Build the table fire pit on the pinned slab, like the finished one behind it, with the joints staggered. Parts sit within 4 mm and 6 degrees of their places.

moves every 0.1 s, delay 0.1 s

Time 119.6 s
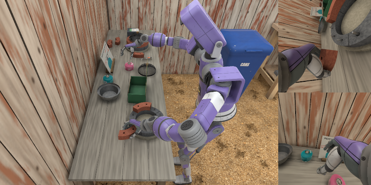C542 R475724619469591471407478531069t514505625i521589626m503589626r487589622e582682601 L491747433442579481536505407040t515481624i522428625m504426625r488423622e559663370

L521497514501519499500
L520498514500519500500
L520499514500519500500
L519500513500519500500
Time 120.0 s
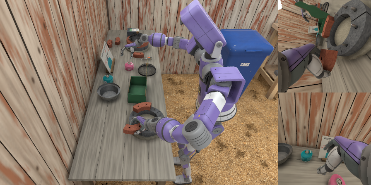C542 R475724619469591471407478531069t514505625i521589626m503589626r487589622e582682601 L499746440439579499508505400040t515481624i522428625m504426625r488423622e561662368

L518500512500519500500
L516501511500519500500
L514502509500518500500
L511503507500516500500
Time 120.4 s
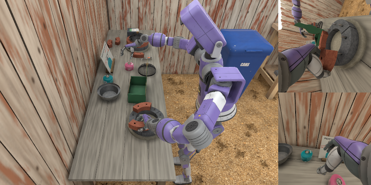C542 R475724619469591471407478531069t514505625i521589626m503589626r487589622e582682601 L505747445440579514483505402040t515481624i522428625m504426625r488423622e561662368

L508502506500511499500e499505501
L506501505500506499500e500505501
L504501502e500502500
Le499500501
